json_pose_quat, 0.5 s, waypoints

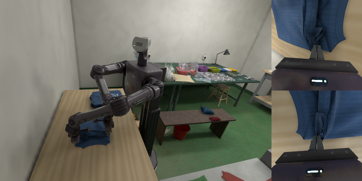R 363 96 44, -3 -8 -100, -28 -95 9, 2. L 572 40 43, -14 -48 -87, 25 83 -50, 2. Base. Camera 637 849 852, -48 -74 -46, -86 50 9
{"right": {"position": [0.363, 0.096, 0.044], "rotation": [0.042, 0.989, -0.144, -0.007], "gripper": 0.002}, "left": {"position": [0.572, 0.040, 0.043], "rotation": [0.035, -0.140, -0.956, 0.254], "gripper": 0.002}, "base": [0.000, 0.000, 0.000]}

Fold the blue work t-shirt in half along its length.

{"right": {"position": [0.362, 0.108, 0.050], "rotation": [0.005, 0.990, -0.144, 0.000], "gripper": 0.000}, "left": {"position": [0.571, 0.054, 0.049], "rotation": [0.037, -0.139, -0.952, 0.270], "gripper": 0.003}}
